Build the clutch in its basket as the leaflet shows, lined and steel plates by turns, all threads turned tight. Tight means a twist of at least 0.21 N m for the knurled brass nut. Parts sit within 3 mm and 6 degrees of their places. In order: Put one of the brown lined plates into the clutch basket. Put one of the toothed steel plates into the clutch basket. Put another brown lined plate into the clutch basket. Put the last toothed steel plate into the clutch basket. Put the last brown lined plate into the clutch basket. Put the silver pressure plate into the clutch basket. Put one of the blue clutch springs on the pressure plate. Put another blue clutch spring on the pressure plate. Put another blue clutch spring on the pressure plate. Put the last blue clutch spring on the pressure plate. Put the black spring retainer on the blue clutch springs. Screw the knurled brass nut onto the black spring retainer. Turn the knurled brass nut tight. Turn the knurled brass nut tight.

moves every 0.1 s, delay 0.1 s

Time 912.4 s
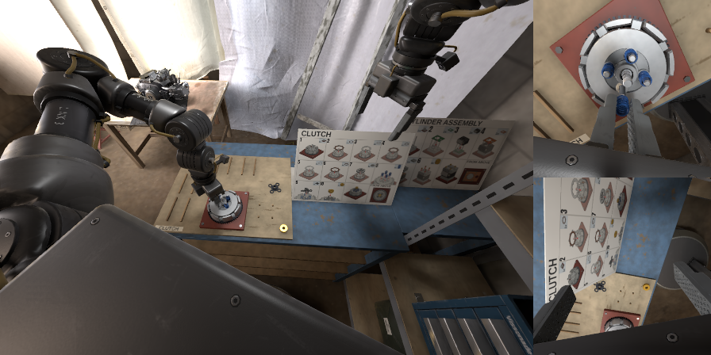C552 R570569351500600500535500406110e578489284 L454639336500600500566500425014e402542351 E524552

L500513500
L500513500
L500512500
L500512500
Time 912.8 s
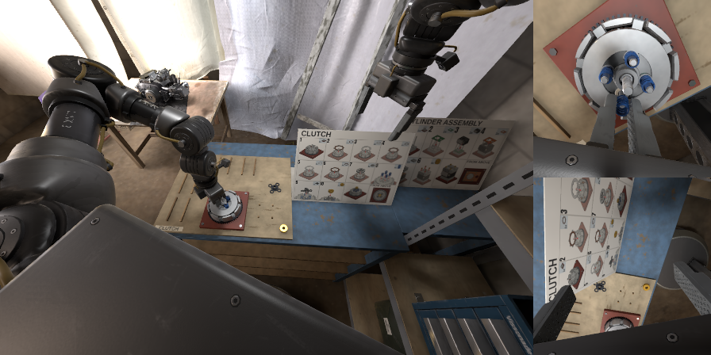C552 R570569351500600500535500406110e578489284 L454643336500600500566500425014e403546352 E524552

L500511500
L500510499
hold
L500503500
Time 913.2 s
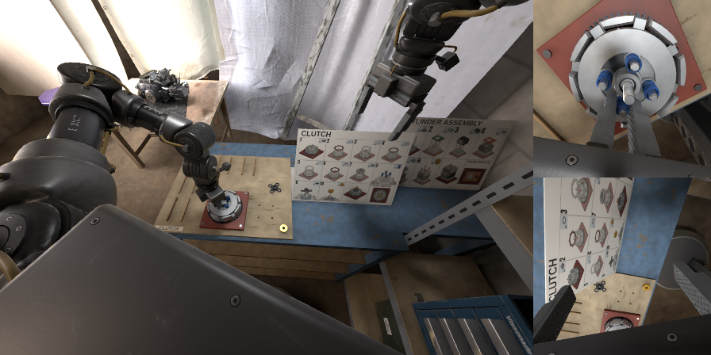C552 R570569351500600500535500406110e578489284 L454648336500600500566500425014e403549352 E524552

hold
hold
hold
L500500500500500500510
L500500500500500500506
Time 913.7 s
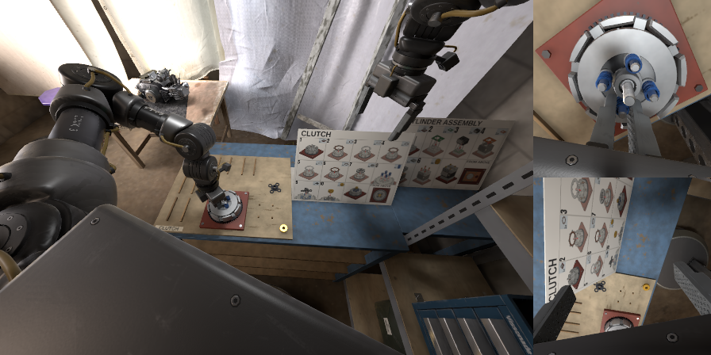C552 R570569351500600500535500406110e578489284 L454648336500600500566500425014e403549352 E524552

hold
hold
L500493499
L500482499
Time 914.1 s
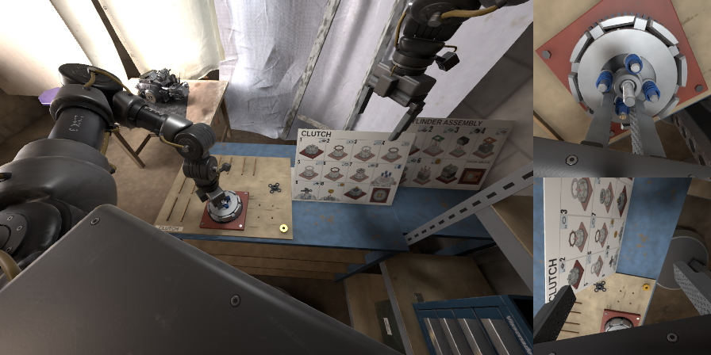C552 R571569351500600500535500406110e578489284 L454648336500600500566500425020e403549352 E524552

L505470502500498500500e503475500
L511463506500495500500
L521469512500482500516
L532486517500463500500
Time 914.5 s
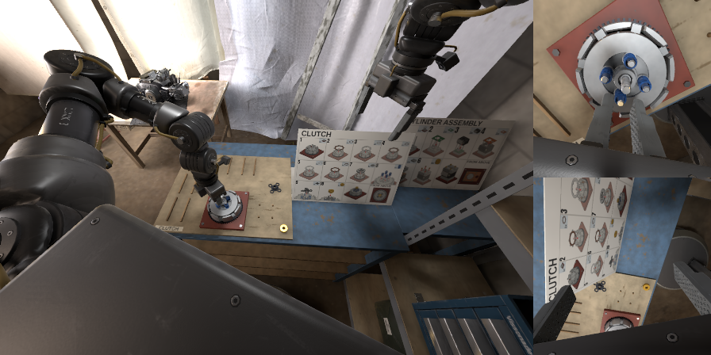C552 R571569351500600500535500406110e578489284 L456638337500600500568500427020e404542352 E524552

L539501522500447501500
L541509523500441501500e542502515
L541509523500440500500e540502512
L541509522500439499500
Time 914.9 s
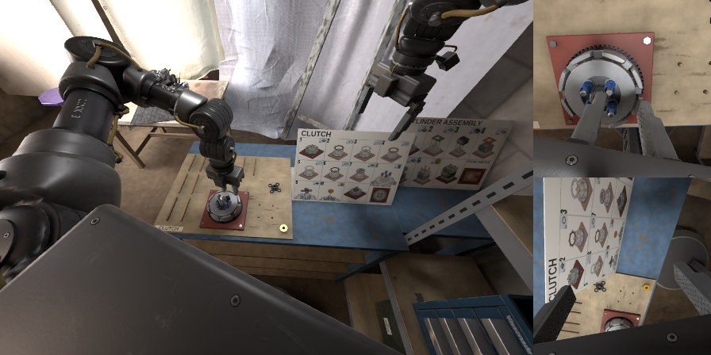C552 R570569351500600500535500406110e578489283 L469636345499600500597501477036e417539357 E524552

L540508522501440500500
L540508522501440500500
L542508523501439500500
L542509523500439499500e537511503
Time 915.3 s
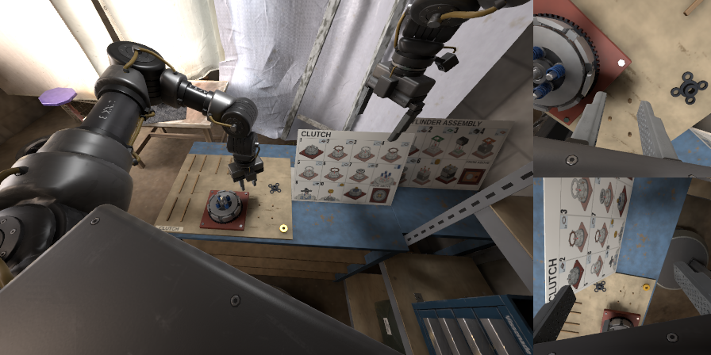C552 R571570351500600500535500406110e578489284 L485640353499600500584500554036e432543360 E524552

L541509523500439499500
L540510522500440500500
L537514520501447500500
L529520516501460500500
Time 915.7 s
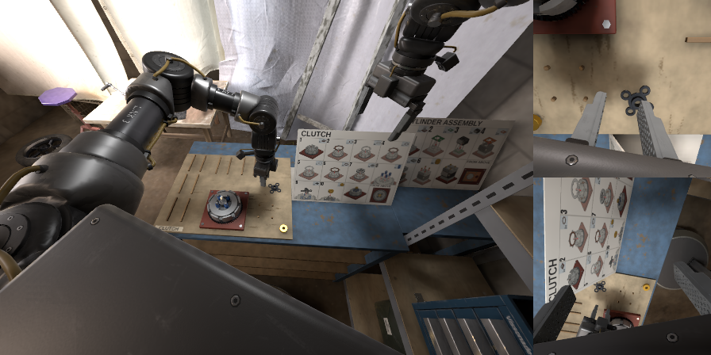C552 R570569351500600500535500406110e578489284 L501643362500600500519500598036e446548361 E524552

L519522511501476500500
L510519506500489499500
L504513502
hold
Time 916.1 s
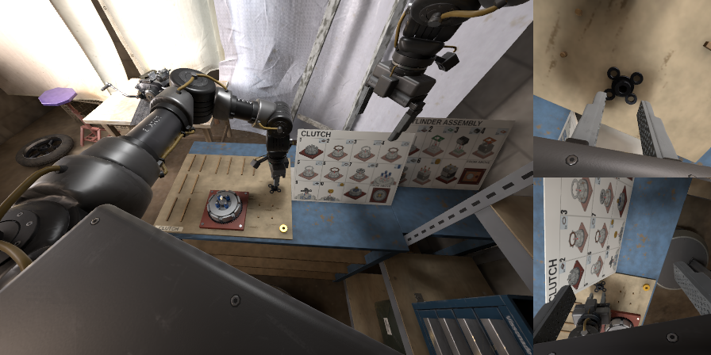C552 R570570351500600500535500406110e578489283 L509651367500600500480500598036e455555360 E524552

L500501500501500500500
hold
hold
L499507500500501500500
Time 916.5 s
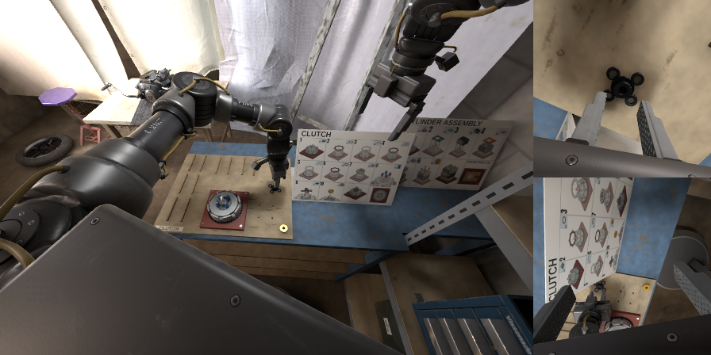C552 R570569351500600500535500406110e578489284 L510652367500600500480500598036e456557360 E524552

L499514500
L499521500
L500522500
L500520499e504510498
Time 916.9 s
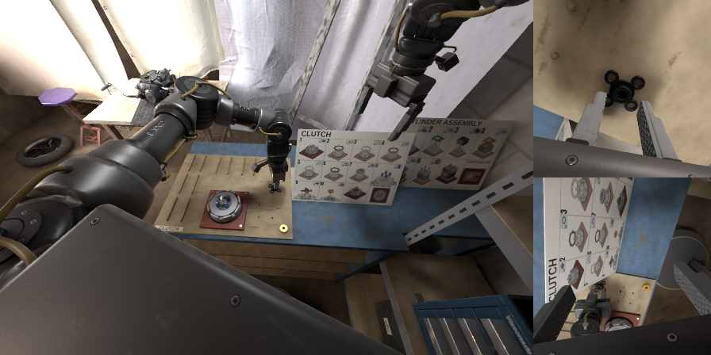C552 R570569351500600500535500406110e578489284 L510657367500600500481500598036e456560359 E524552

L500515499
L500508500
hold
hold
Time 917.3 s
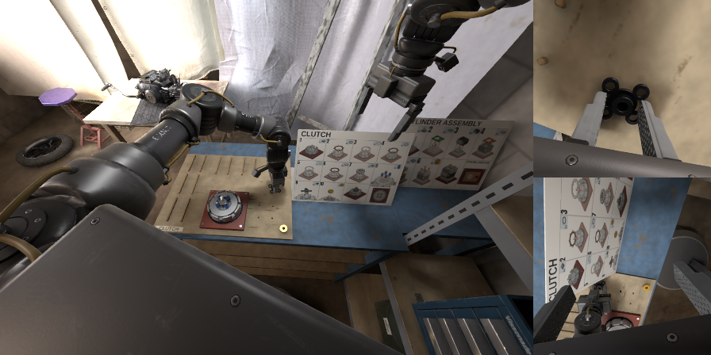C552 R570570351500600500535500406110e578489284 L509663367500600500481500598036e457563359 E524552

hold
L500500500500500500464
hold
hold
hold
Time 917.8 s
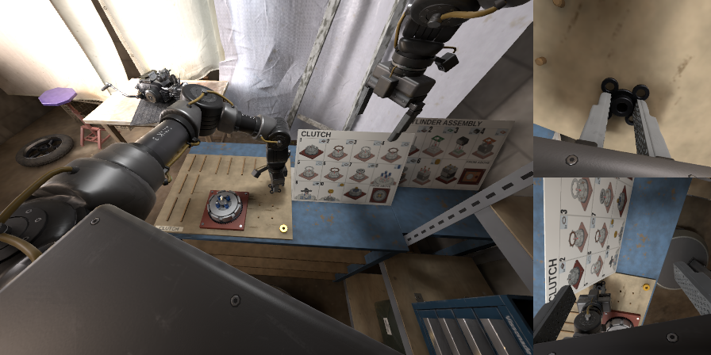C552 R570570351500600500535500406110e578489284 L509663367500600500481500598022e457563359 E524552

hold
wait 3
L500490499
L500479499
L500464500
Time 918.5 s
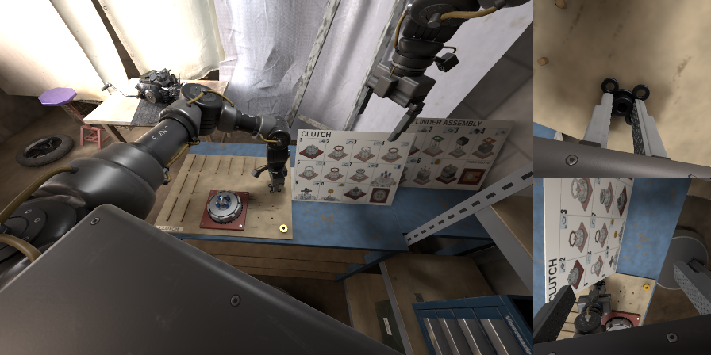C552 R570570351500600500535500406110e578489284 L509661367500600500481500598022e457563359 E524552

L498456499
L493448496500503500500e486462504
L484448491500505500500e481453502
L470457484500507501500e470458501
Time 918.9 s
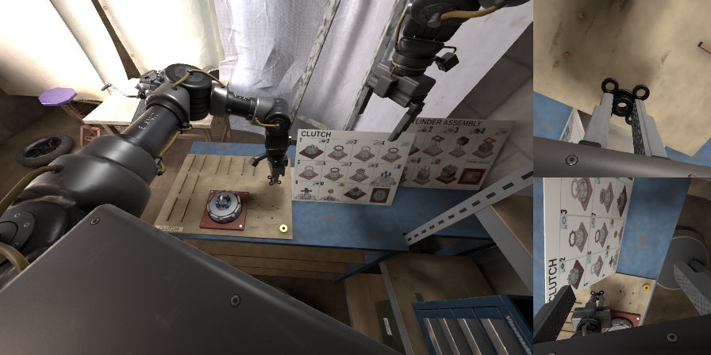C552 R570569351500600500535500406110e578489284 L508644366500600501483499599022e453552360 E524552

L459470478499508501500e459471500
L450485473499509501500e453486498
L447493472499508500500
L445499471499508500500
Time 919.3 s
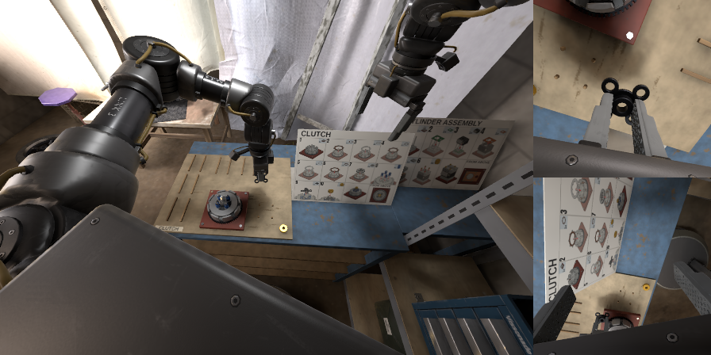C552 R570569351500600500535500406110e578489284 L495634359500600501492499600022e439540360 E524552

L445500471499508500500
L448500472500508501500
L450500473500508501500
L458501477e462502488
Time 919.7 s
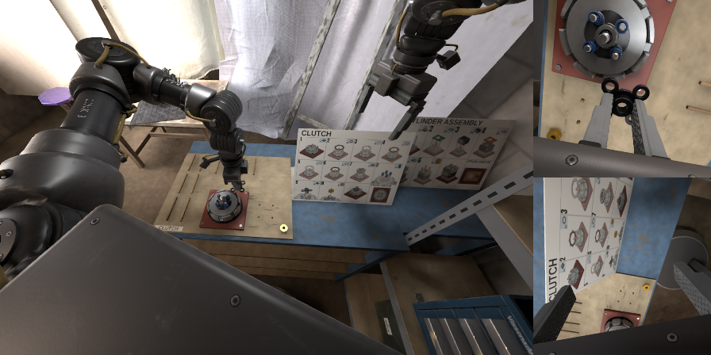C552 R571569351500600500535500406110e578489283 L472633347500600501504499600022e420540357 E524552

L466502482e468501489
L477505488
L488506493
L495505497
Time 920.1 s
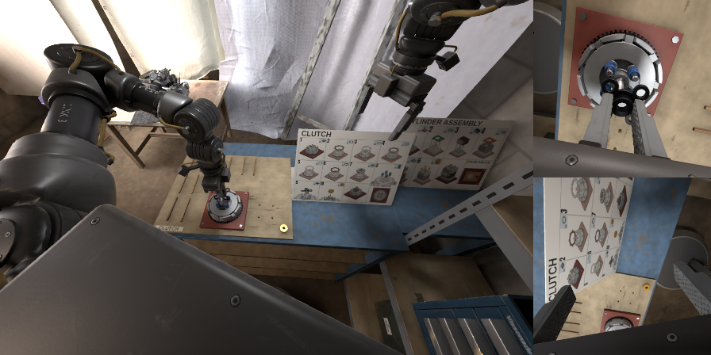C552 R571569351500600500535500406110e578489284 L460634341500600500507500600022e407541353 E524552

hold
hold
hold
L500501499
L501503498
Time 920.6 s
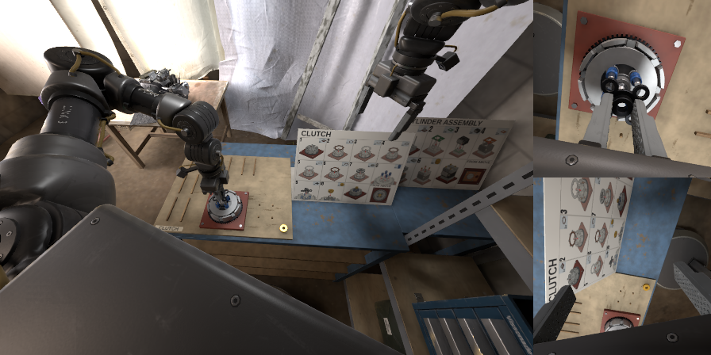C552 R570569351500600500535500406110e578489284 L459635340500600500507500600022e405542353 E524552

L501507498
L500511499
L500513500
L500514500
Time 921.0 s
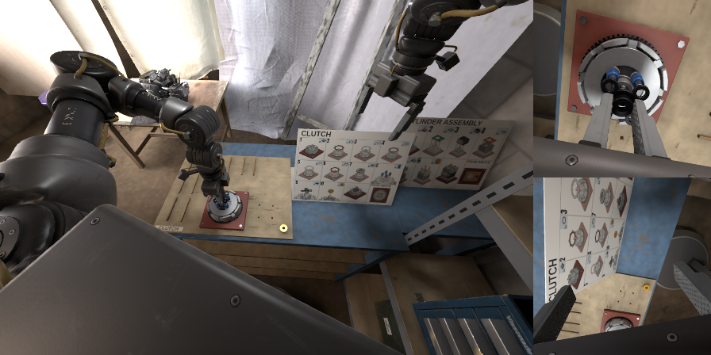C552 R570569351500600500535500406110e578489284 L459638340500600500507500600022e406544353 E524552

L500513500
L500511500
hold
hold
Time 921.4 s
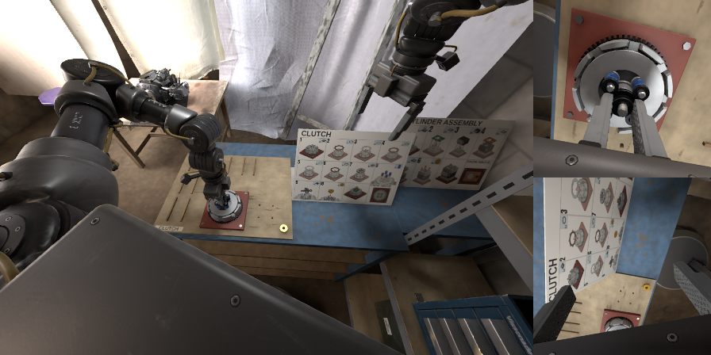C552 R570569351500600500535500406110e578489283 L459643340500600500507500600022e407548354 E524552

hold
L500500500500500500510
L500500500500500500508
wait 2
L500494500
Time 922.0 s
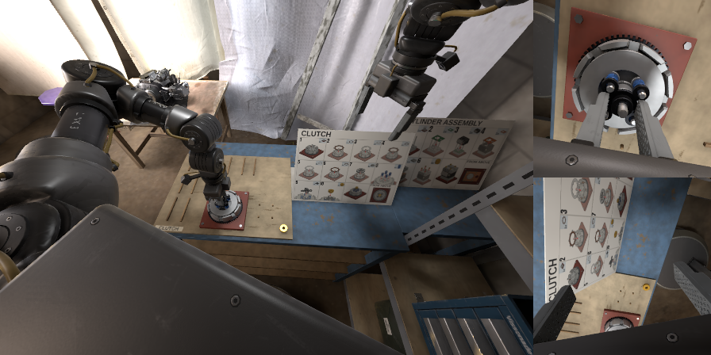C552 R570569351500600500535500406110e578489284 L459643340500600500507500600030e406548354 E524552

L501482500
L510475496500500499514
L525477490e527480509
L541488484
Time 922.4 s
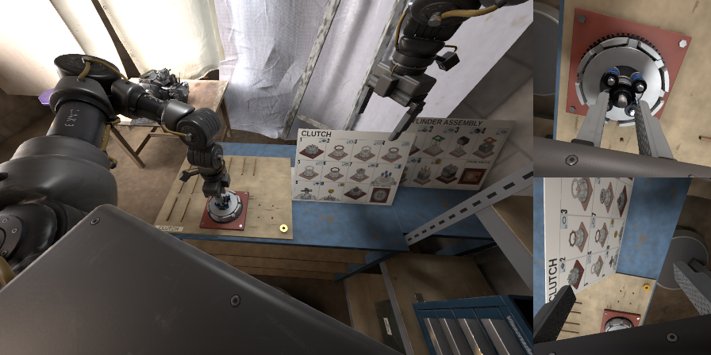C552 R571569351500600500535500406110e578489283 L460638340500600500507500600030e407544353 E524552

L553500481
L558509479
L559512478
L558512478e576510503
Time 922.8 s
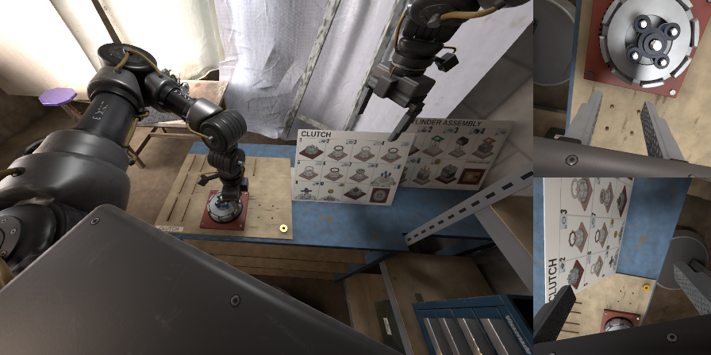C552 R570570351500600500535500406110e578489284 L478637333500600500507500600044e430543360 E524552

L558511477500500500500e574509498
L557512478e569511493
L556512479e562512490
L549517482e554515488
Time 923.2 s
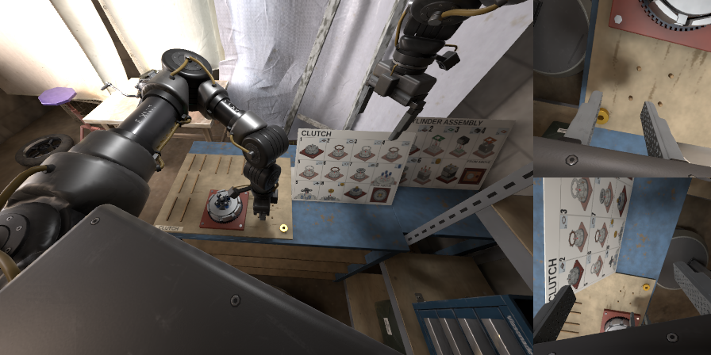C552 R570569351500600500535500406110e578489284 L500641325500600500507500600044e458546360 E524552

L537521486
L523522492
L511519496
L503513499
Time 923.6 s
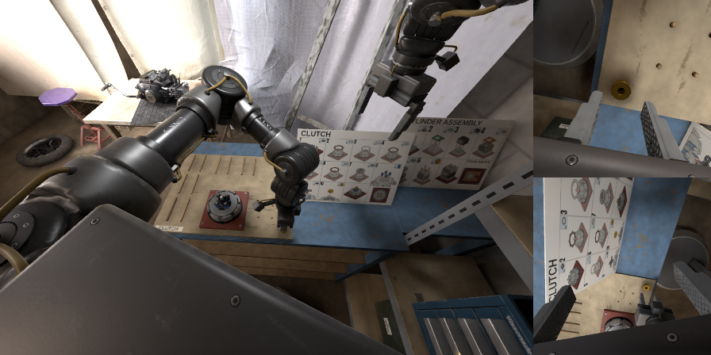C552 R570569351500600500535500406110e577489284 L515649319499600500507500600044e475553355 E524552

hold
hold
hold
L500507500
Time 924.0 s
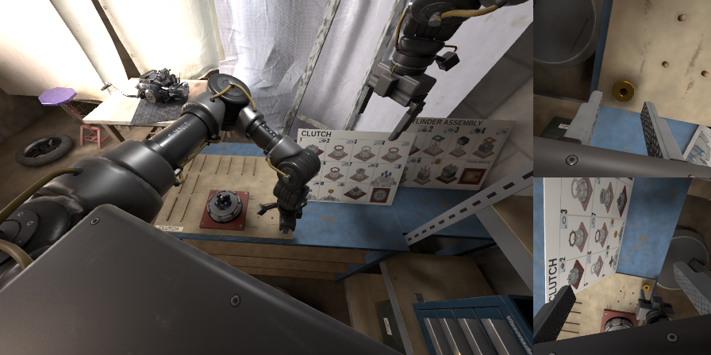C552 R570569351500600500535500406110e578489284 L516652319500600500507500600044e476556355 E524552

L500514501
L499521501
L500522501
L500520500
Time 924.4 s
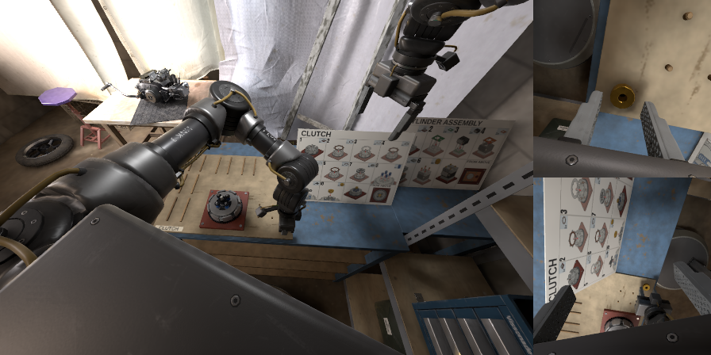C552 R570569351500600500535500406110e578489284 L516658319500600500507500600044e476560354 E524552

L500515499
L500508500
hold
hold
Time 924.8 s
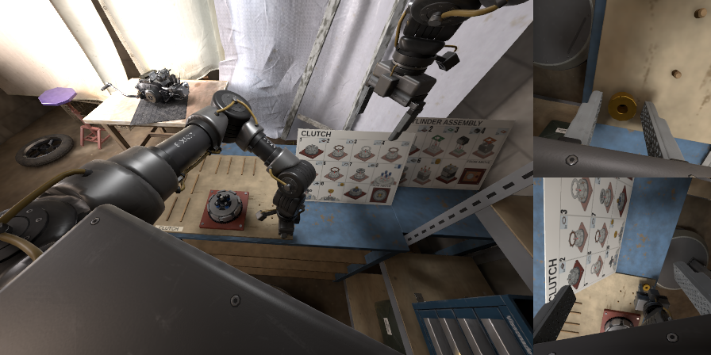C552 R570569351500600500535500406110e578489284 L516663319500600500507500600044e476565354 E524552

hold
L500500499500500500460
L500500499500500500460
L500500499500500500460
L500500500500500500463
hold
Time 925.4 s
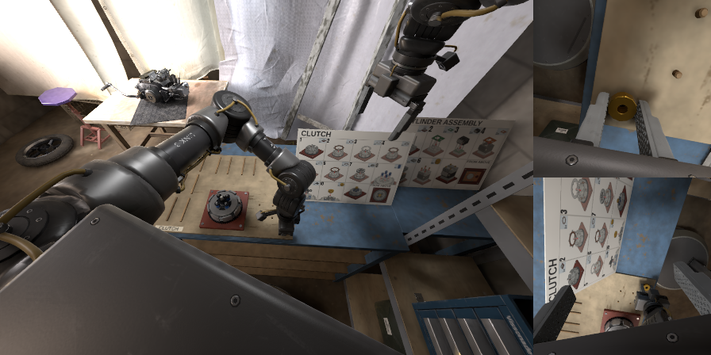C552 R570569351500600500535500406110e578489284 L516663319500600500507500600029e476565354 E524552

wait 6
L500489500
L500478500
L500463500e500468504
L498454500500498500500
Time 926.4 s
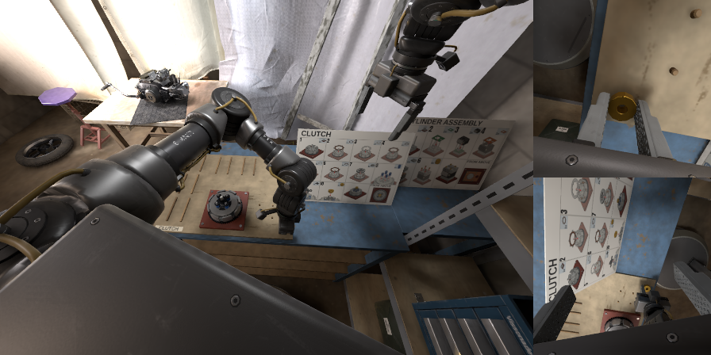C552 R570569351500600500535500406110e578489283 L516660319500600500507500600029e476562354 E524552

Re501500500 L490447503500490500500e491449505
L479448508500480500500e480443505
L464459513500473500500
L452473518499470500500
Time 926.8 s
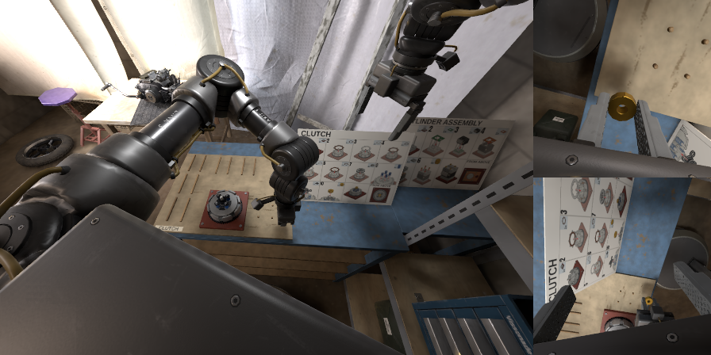C552 R570569351500600500535500406110e578489284 L513640320501600501495499600029e472544356 E524552

L443487520499468500500
L441495522499468500500
L440499522500468501500e430498503
L441500522500469501500e429498497
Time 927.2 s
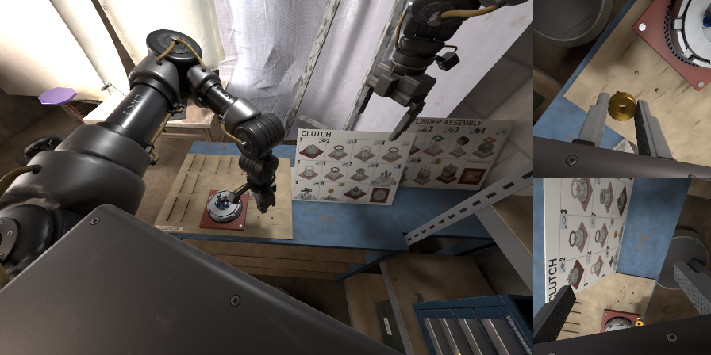C552 R571569351500600500535500406110e578489284 L493633327501600500455501589029e449538360 E524552

L442500521500469501500e428499492
L445500520500471500500e428502487
L452501518500481500500e438503485
L461502514
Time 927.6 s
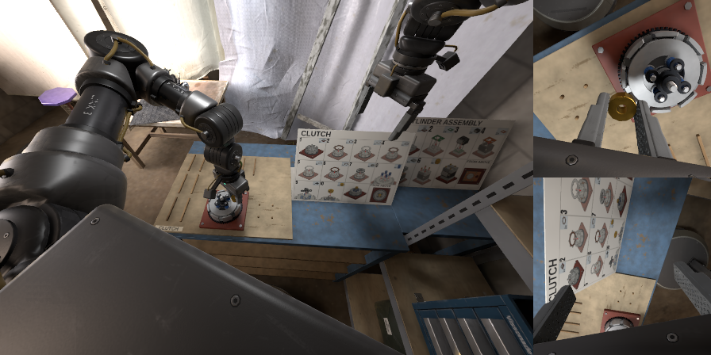C552 R571569351500600500535500406110e578489284 L471633336500600500423500564029e421538357 E524552

L474505509
L486506506501500501500
L495505502
hold
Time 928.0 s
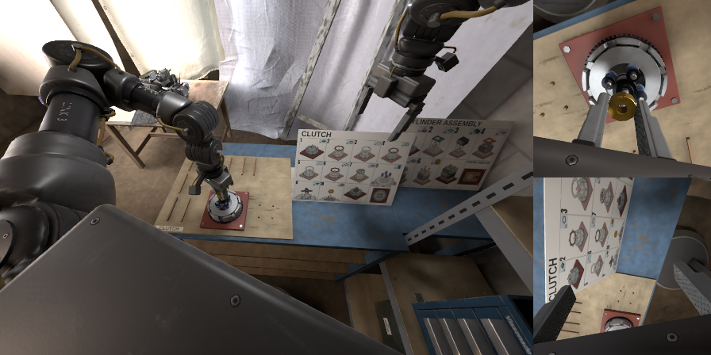C552 R571570351500600500535500406110e578489284 L460635340500600500419500558029e407540353 E524552

L500500500
hold
hold
L500501500
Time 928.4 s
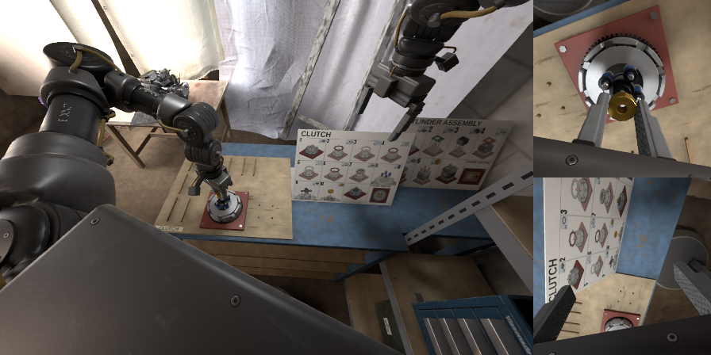C552 R571570351500600500535500406110e578489284 L459636340500600500419500558029e406540353 E524552

L501503500
L501508500
L500510500
L500508500
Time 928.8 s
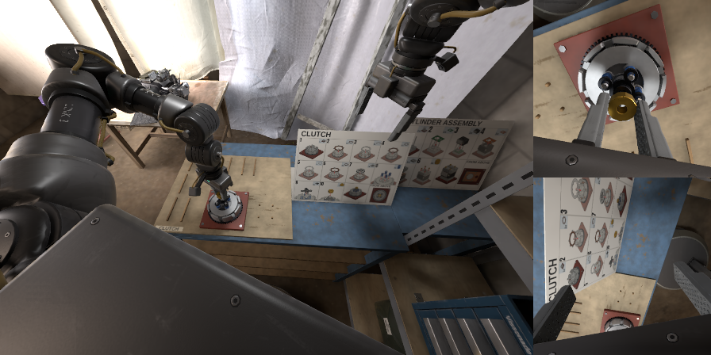C552 R570570351500600500535500406110e578489284 L459637340500600500419500558029e407541353 E524552

L500504500
hold
L500500500
hold
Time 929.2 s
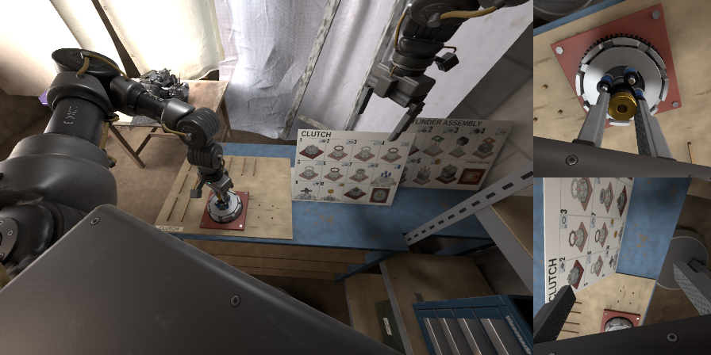C552 R570570351500600500535500406110e578489284 L459639340500600500419500558029e407543354 E524552

L500500500500512500500
L500500500500533500500
L500500500500551500500e501498500
L500500500500559500500
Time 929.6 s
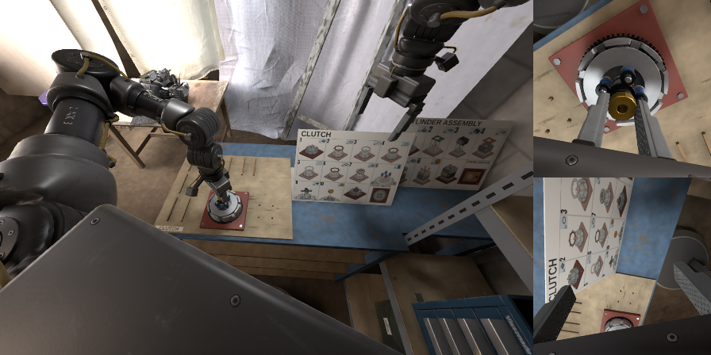C552 R570570351500600500535500406110e578489284 L459639340500600500437500577029e407543353 E524552

L500500500500560500500
L500500500500561500500
L500500500500560500500e500500500
L500500501500560500500
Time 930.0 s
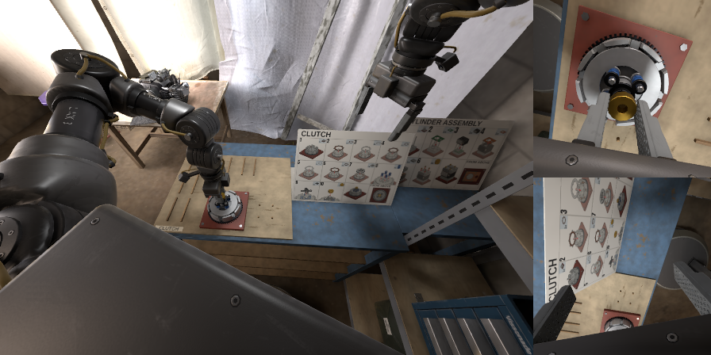C552 R571570351500600500535500406110e578489284 L459639340500600500511500599029e406543353 E524552

L500500501500561500500
L500500501500561500500e500499500
L500500501500561500500
L500500501500560500500
